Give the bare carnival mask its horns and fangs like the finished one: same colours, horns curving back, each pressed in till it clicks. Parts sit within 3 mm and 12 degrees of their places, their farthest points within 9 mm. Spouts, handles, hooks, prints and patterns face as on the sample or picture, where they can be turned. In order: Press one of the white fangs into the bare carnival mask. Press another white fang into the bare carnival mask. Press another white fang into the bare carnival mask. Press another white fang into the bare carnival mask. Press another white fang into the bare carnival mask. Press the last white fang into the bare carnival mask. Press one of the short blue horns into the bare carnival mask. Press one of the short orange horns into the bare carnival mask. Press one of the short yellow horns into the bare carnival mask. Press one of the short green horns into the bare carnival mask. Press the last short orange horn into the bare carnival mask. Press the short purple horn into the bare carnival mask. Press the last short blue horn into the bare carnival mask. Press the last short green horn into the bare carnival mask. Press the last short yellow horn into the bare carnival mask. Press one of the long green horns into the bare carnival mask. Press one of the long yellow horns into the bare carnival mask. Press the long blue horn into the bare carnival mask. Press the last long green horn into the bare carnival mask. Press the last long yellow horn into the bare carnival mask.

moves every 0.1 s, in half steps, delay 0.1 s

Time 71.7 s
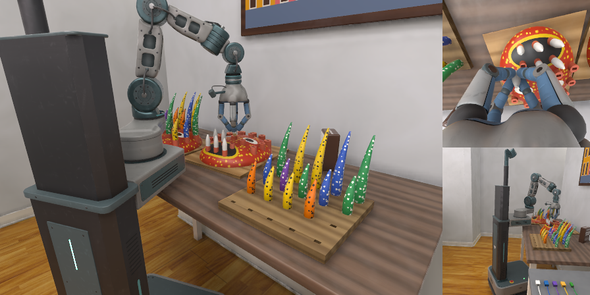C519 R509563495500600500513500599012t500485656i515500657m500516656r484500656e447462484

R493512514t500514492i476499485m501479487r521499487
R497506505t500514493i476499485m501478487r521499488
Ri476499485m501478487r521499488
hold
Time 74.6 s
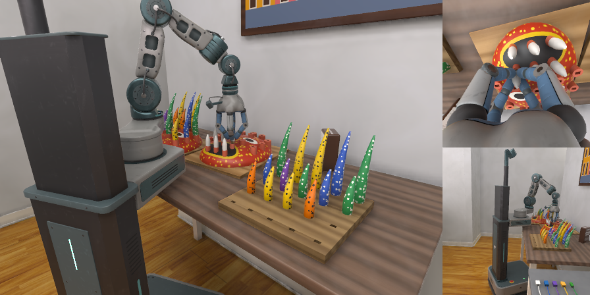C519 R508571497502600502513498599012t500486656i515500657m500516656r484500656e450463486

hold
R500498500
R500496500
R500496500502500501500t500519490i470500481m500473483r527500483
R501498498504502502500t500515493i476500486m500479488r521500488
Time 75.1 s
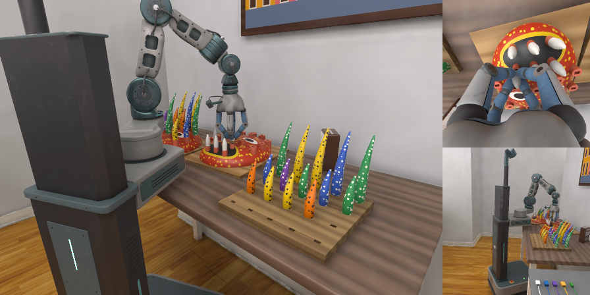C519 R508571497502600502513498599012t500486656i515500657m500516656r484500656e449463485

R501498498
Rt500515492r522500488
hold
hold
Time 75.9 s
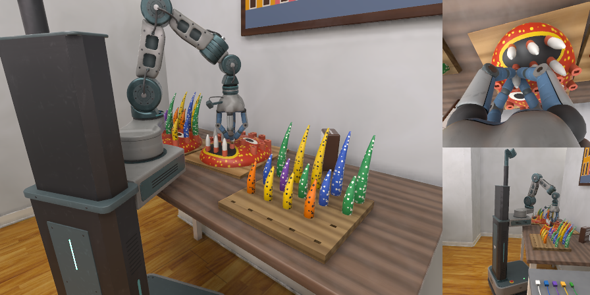C519 R508571497501600503514496599012t500485657i515500657m500517656r484500656e450463485

R500514500
R502514501
R500514500
R500516500e505510503
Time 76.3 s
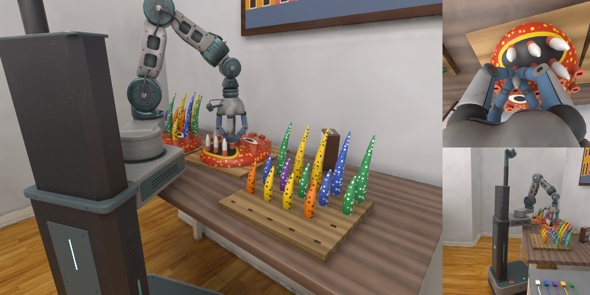C519 R508574497501600503514496599012t500485657i515500657m500517656r484500656e452463486

R500522500t500517490i473500483m500476485r525500484
R500524500t500519489i470500480m500472482r528500482
Rt500521488i467500478m500470480r530500480
hold
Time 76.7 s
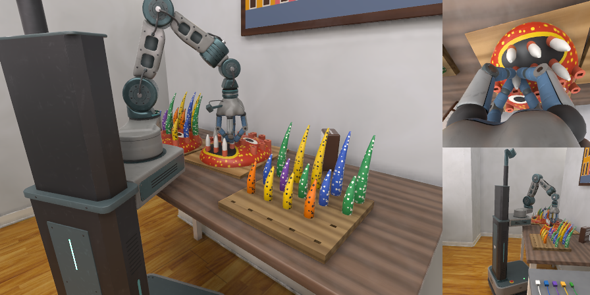C519 R508574497502600504514496599012t500486656i515500657m500516656r484500656e452464486

hold
R502512501
R500502500
R500500500
Rt500516491i474500484m500476486r523500486
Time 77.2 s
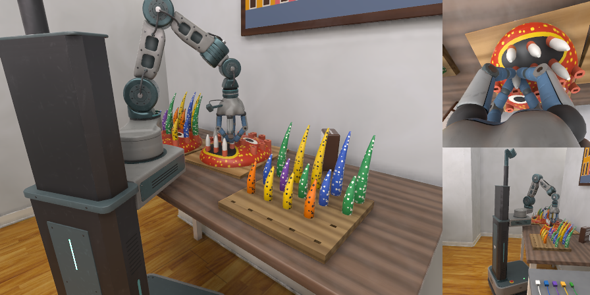C519 R508574497501600503514496599012t500486656i515500657m500516656r484500656e451464486

Rt500506497i491500495m500492496r508500496
R503502499t500499500i501500500m500501500r499500500
Rt500497500i503500500m500503500r497500500
R502496501t500499500i500500499m500500499r500500499
R500478500497500501500t500498500i501500500m500501500r498500500
R504460497494500504500t500492500i509500499m500507500r493500500
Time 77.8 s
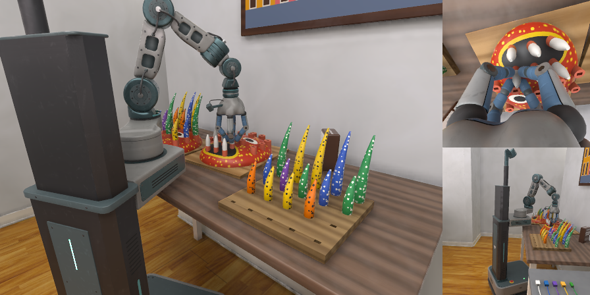C519 R508573497501600503514497599017t500483657i518500657m500519656r482500656e451464486

R515458483494500504500t500491501i511500500m500508501r493500501
R532464464497498501500i508500500m500506501r494500501
R550478442
R560492425500496500500
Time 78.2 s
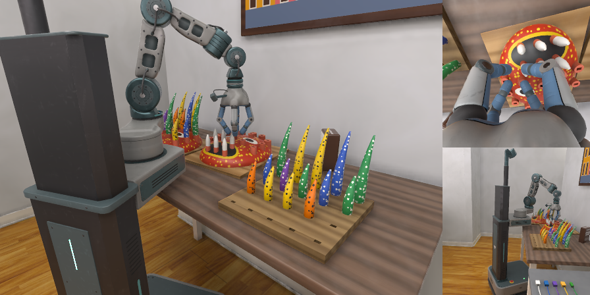C519 R512565492500600500513500599032t500474657i527500657m500526657r475500657e450463485

R564500418500494500500r498500500
R560502414500494500500
R549504408500492500500r499500500
R540504404498492499500
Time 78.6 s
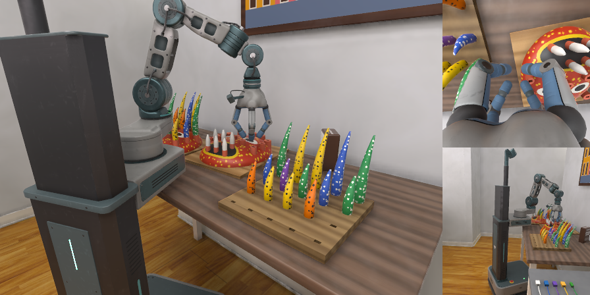C519 R526565474499600500509500600033t500474658i527500657m500526657r473500657e462464481

R530502401498494499500
R522504399498494499500
R518512404500494500500
R513524412500496500500
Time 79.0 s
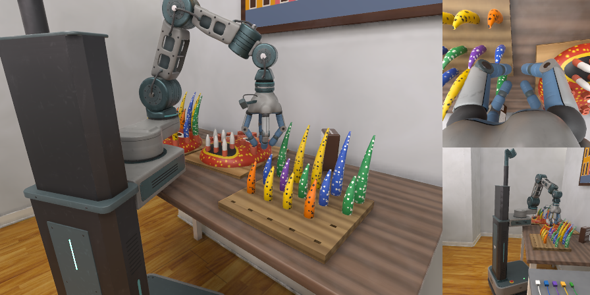C519 R532566452500600500504500600033t500474658i527500657m500526657r473500657e471466474

R508542441
R502558470498498499500
R498562490
R496558496
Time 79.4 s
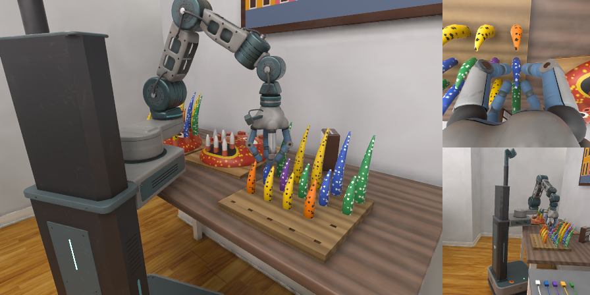C519 R533576441499600500501500600033t500474658i527500657m500526657r473500657e479469466

R496546498e513518493
R498536499
R499526502
R500518500
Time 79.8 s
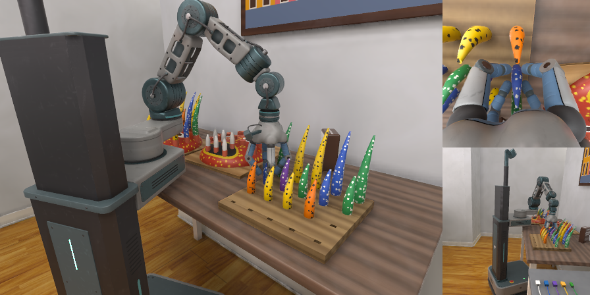C519 R533585441500600500502500600033t500474658i527500657m500526657r473500657e484472464

R500508500
hold
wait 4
R498500499t500505500i495500500m500495500r504500500
hold
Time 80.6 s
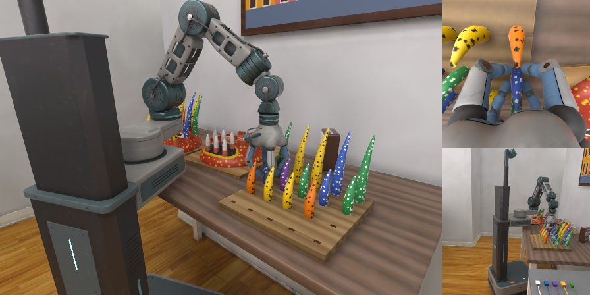C519 R533587441500600500502500600033t500474658i527500657m500526657r473500657e485473464

R500500500501500498500t500505500m500495500r504500500
Rt500505500i495500500m500495500r504500500
R500500500t500505500i495500500m500495500r504500500
Rt500501500i495500500m500500499r504500500
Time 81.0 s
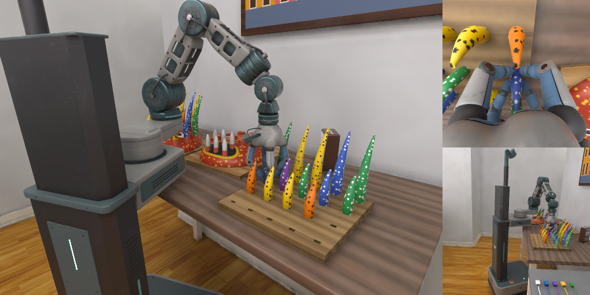C519 R533587441500600500502500600023t500479658i522500657m500521658r478500657e484473464

Ri501500500m500500499r504500500
Rt500510495i488500494m500486493r511500495
Rt500519490i475500486m500473486r523500487
Rt500519490i473500485m500472485r524500486
R500496500t500517491i476500486m500475486r522500487
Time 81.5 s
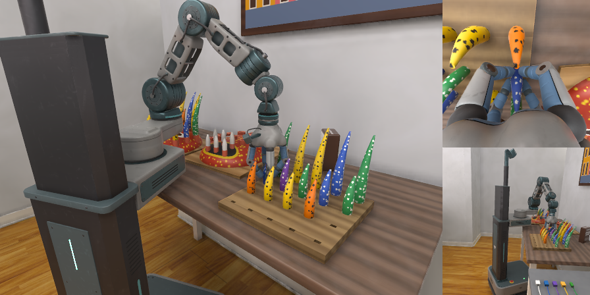C519 R533587441500600500502500600019t500482657i519500657m500520657r481500657e484473464

R500478500
R499456506
R494446529
R489446557
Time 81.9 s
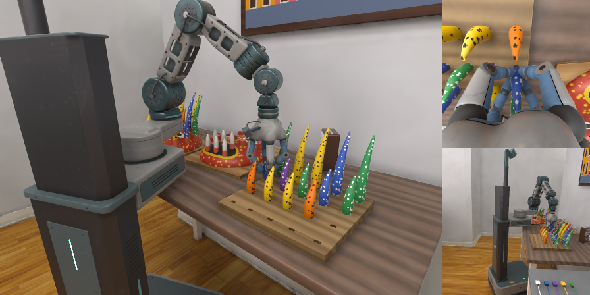C519 R532580442501600500502500600018t500482657i519500657m500520657r481500657e482471465

R483456583t500516492
R480466597499498502500t500518490i473500484m500472484r524500485
R481476605t500520488i470500481m500469481r527500482
R481480605502496501500t500522487i467500479m500466479r530500480
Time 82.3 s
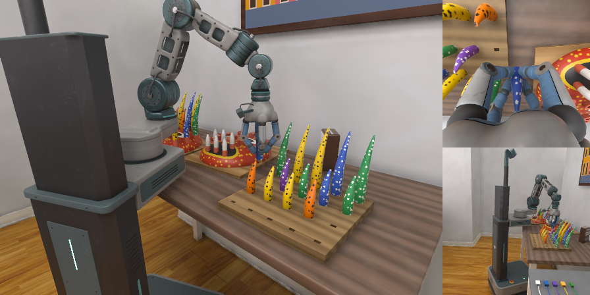C519 R529572460500600499501501600018t500482657i519500657m500520657r482500657e471467474

R478482605
R475482606502496501500t500519489i470500481m501469481r527500483
R472484604t500520489i469500480m501468480r528500482
R468482603500498500500t500522488i467500478m501466478r530500480
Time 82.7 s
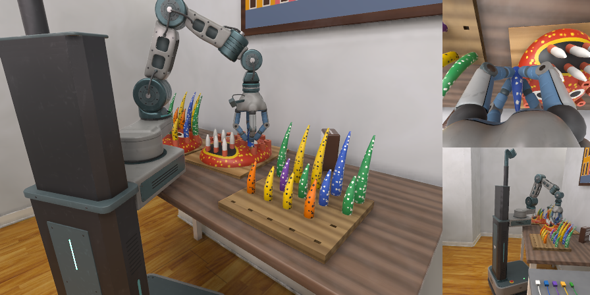C519 R523568483500600500498500600018t500483657i519500657m500520657r482500656e463465482

R465482601500496500500
R461484599m501466478
R458484600502496501500
R455482598t500521488m501467479
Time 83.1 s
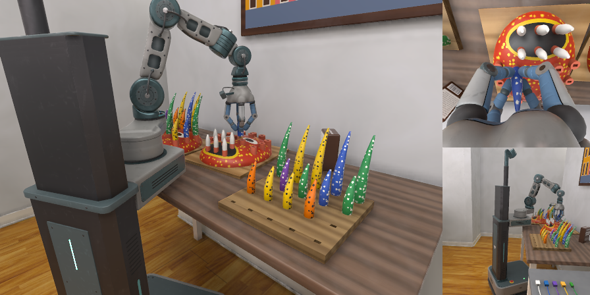C519 R515564505500600499496501600018t500483657i519500657m500519657r482500656e455465488

R451484596502496501500
R448486595
R448490593
R450496589502498501500
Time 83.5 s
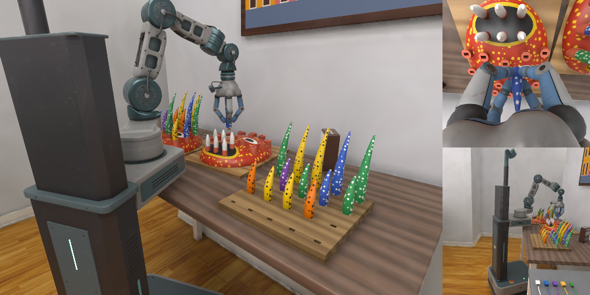C519 R504561526500600500494500600018t500483657i519500657m500519657r482500656e449465493

R458508578504498500500i467501478m501466478r530501480
R467518562504498500500
R479522537
R491522518t500516492i474501484m501473485r523501486
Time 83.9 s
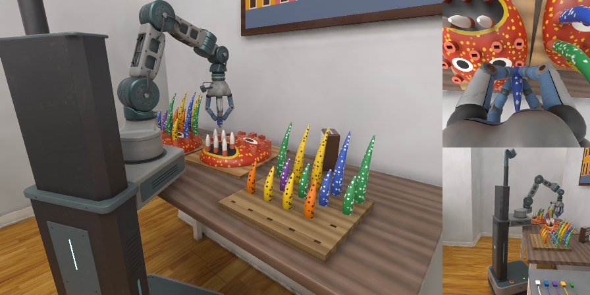C519 R496563542500600501493499600018t500483657i519500657m500519657r482500656e447466498

R497514505502500501500t500515493i476501486m501475487r521501488
R500504500i476501486m501475487r521501488
Ri476501485m501475486r521501487
Ri476501486m502475486r522501487
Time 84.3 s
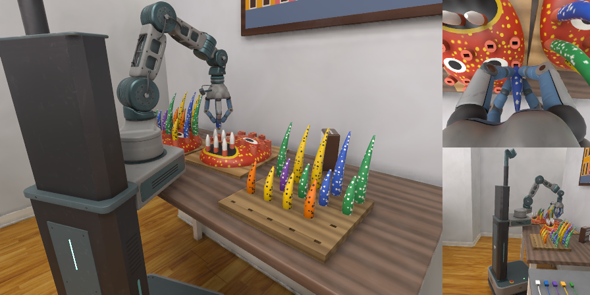C519 R495565543500600502493498600018t500482657i519500657m500520658r482500657e447467499

Ri476501486m502475486r522501487
Ri476501486m502475486r522501487
Ri476501486m502475486r522501487
Ri476501486m502475486r522501487
R500502500i476501486m502475486r522501487
R500508500i476501486m502475486r522501487
R502516501i475501486m502475486r522501488
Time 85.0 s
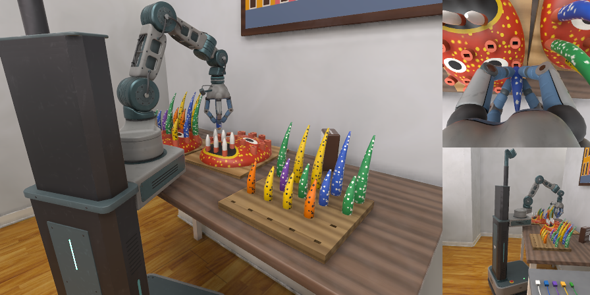C519 R495566543500600502493498600018t500482657i519500657m500520658r482500657e447467499

R502520501500498500500i475501486m502475486r522501488e504508511
R502518501i475501486m502475486r522501488e504510511
R500516500i475501486m502475486r522501487
R502514501i475501486m502475486r522501487
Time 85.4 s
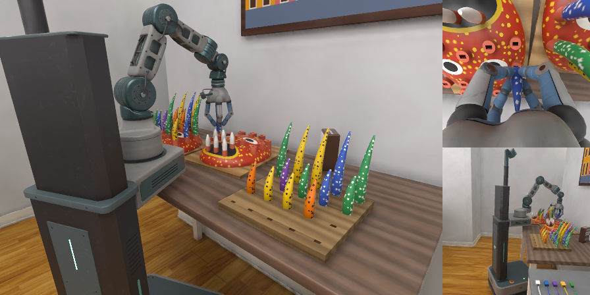C519 R495570543499600502492498600018t500482657i519500657m500520658r481500657e448468501

R500512500i475501486m502475486r522501487
R498512499i475501486m502475486r522501487
R500514500i475501486m502475486r522501487
R502514501i475501486m502475486r522501487
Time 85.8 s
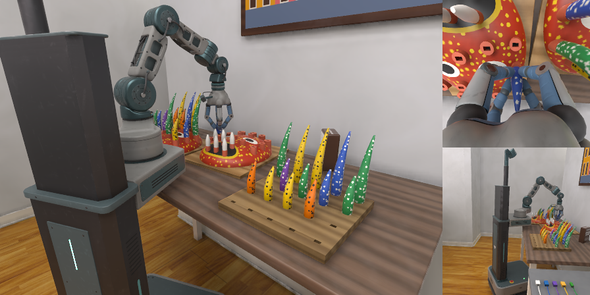C519 R495573543499600502492498600018t500482657i519500657m500520658r481500657e449469502

R500514500i475501486m502475486r522501487
R500514500i475501485m502475486r522501487
R500520500t501517491i472501483m502472483r525501485
R500522500t501519489i469501480m502469480r528501482
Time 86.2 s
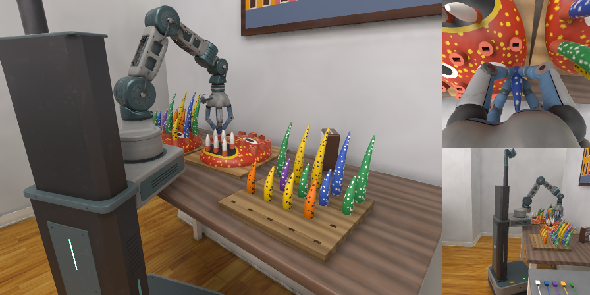C519 R495574543500600502492498600018t500482657i519500657m500520657r482500656e450470503

R500522500t500523487i468500479m500466478r530500480
hold
Rt500522487
hold
R500518500
R500510500
R500500500
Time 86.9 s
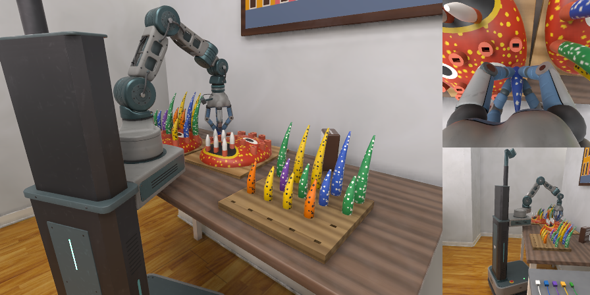C519 R495574543500600502492498600018t500483657i519500657m500519657r482500656e450470503

R500498500
Rt500517491i475500485m500474485r523500486
R500500500t500506497i491500496m500491496r508500496
Rt500499500i501500500m500501500r499500500
Rt500497500i503500500m500503500r497500500
R502494501t500495500i505500500m500505500r495500500
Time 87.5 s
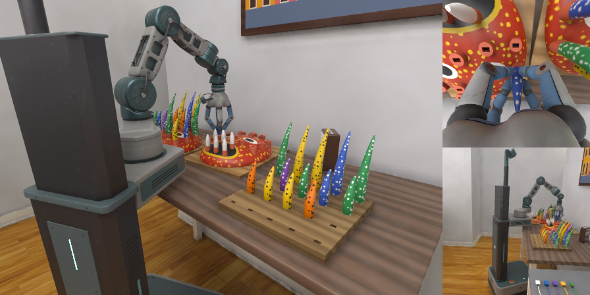C519 R495574543499600502492498600021t500481657i520500657m500521658r481500657e450470502

R501476503498500499500t500493500i506500500m500506500r493500500
R501452503496500498500m500504500r495500501
R501430503i502500500
R504418500
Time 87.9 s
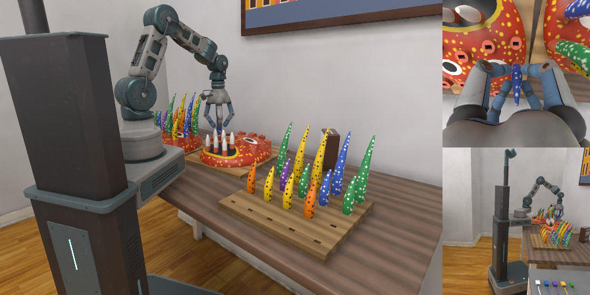C519 R496569543500600501492499600033t500474657i526500657m500526658r474500657e448468501

R507430486
R508454466499502502500
R515480436
R518500411500502500500
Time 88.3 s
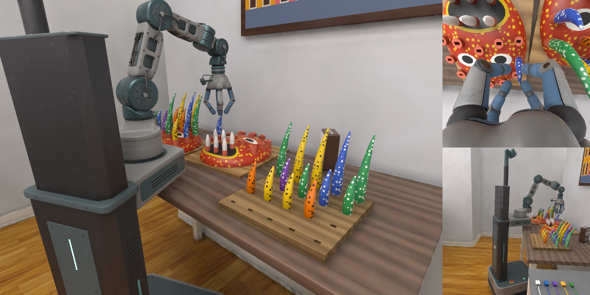C519 R497554540500600500493500600035t500473657i527500657m500527658r473500657e444465496

R520510398500502500500
R521512396
R521512396497502501500
R521512396498504499500
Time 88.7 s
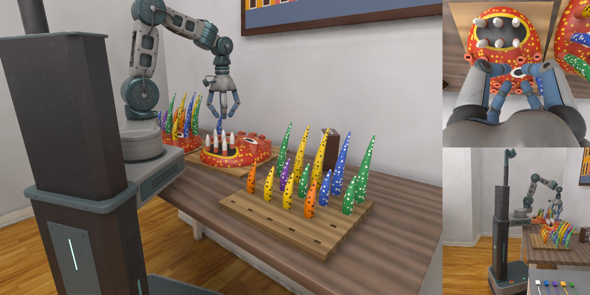C519 R501555519500600501494499600035t500473657i527500657m500527658r473500657e442462489

R520512394
R520512394499502502500
R521512396499504502500
R521512396
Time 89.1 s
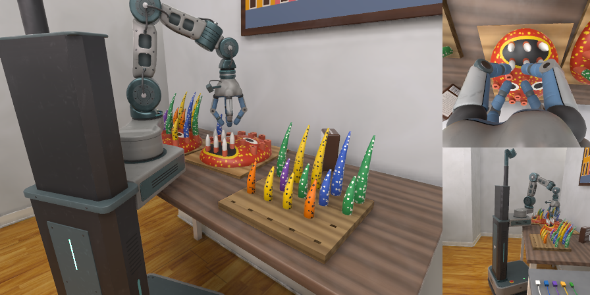C519 R506558496500600501496499600035t500473657i527500657m500527658r473500657e442461484

R519512395498502499500
R520512394498504499500
R522512395
R521512396497502501500
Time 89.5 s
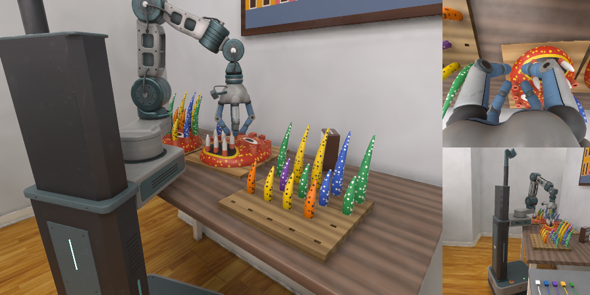C519 R510561474500600501498499600035t500473657i527500657m500527658r473500657e447461481

R521512396497502501500
R521512396498504499500e546510467
R520510394
R518512397
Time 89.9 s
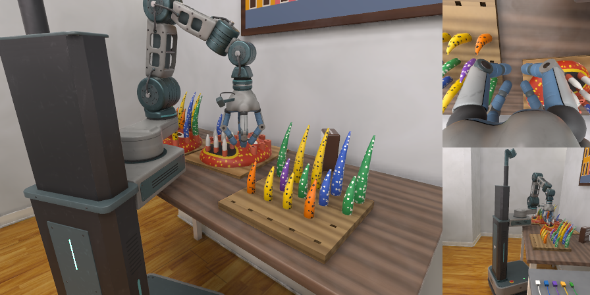C519 R515563451500600501500499600035t500473657i527500657m500527658r473500657e458462476

R520518407498502499500
R516526420
R507542450
R502560479
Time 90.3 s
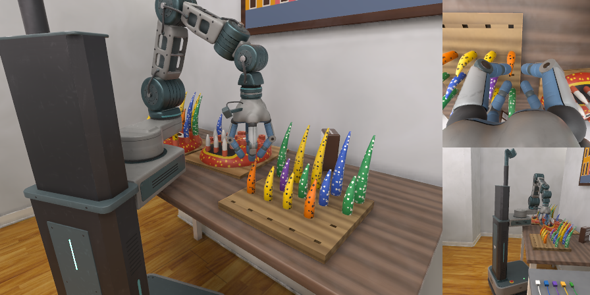C519 R519567431500600501501499600035t500473657i527500657m500527658r473500657e469465466

R500564496
R498560499
R498550499
R498540499
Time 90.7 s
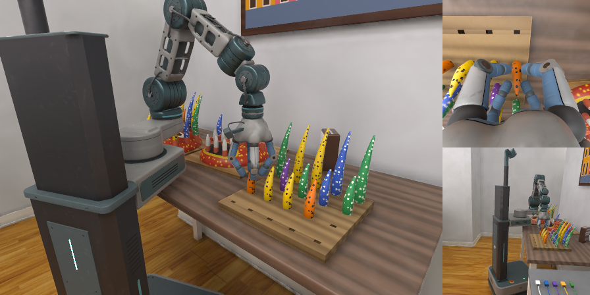C519 R519580428500600501501499600035t500473657i527500657m500527658r473500657e475469461

R497526501
R497516501
R500508500
R500504500
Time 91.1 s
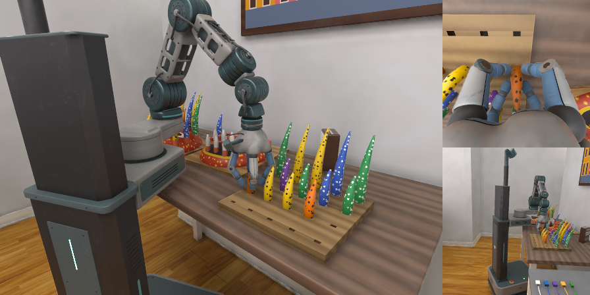C519 R519587427500600500501500600035t500473657i527500657m500527658r473500657e478471458

R500500500
hold
Rt500504500i495500500m500495500r505500500
hold
R498500499t500504500i495500500m500495500r505500500
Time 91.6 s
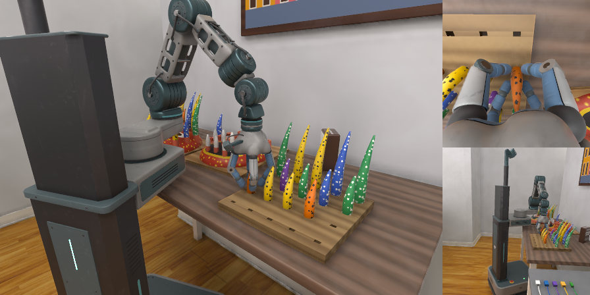C519 R519587427500600500501500600033t500474657i526500657m500526658r474500658e478471458

Rt500504500i495500500m500495500r505500500
Rt500504500i495500500m500495500r505500500
Rt500504500i498500500m500494500r502500500
Rt500503498i494500497m500493497r507500497
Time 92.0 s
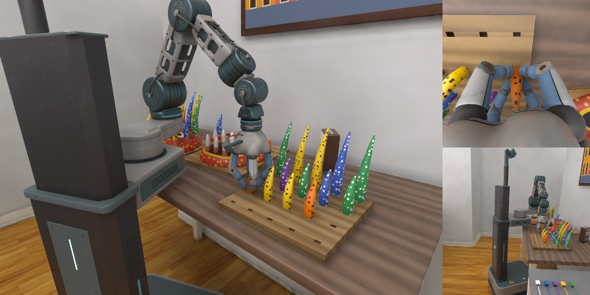C519 R519587427500600500501500600022t500479658i521500658m500521658r480500658e478471458

Rt500511494i481500489m500481489r520500489
Rt500519489i470500481m500470480r531500481
Rt500521488i467500479m500467478r533500478
R500496500m500468479
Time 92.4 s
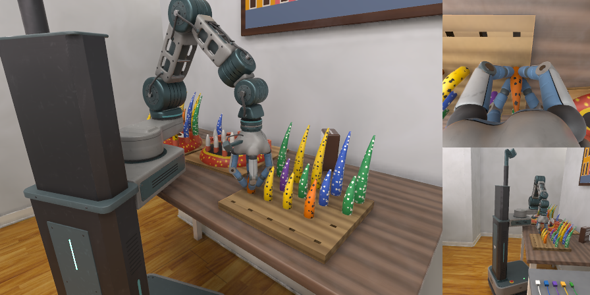C519 R519587427500600500501500600019t500481656i519500657m500518657r481500657e478471458

R500478500
R500462504i469500480
R502460528t500519489
R501466556
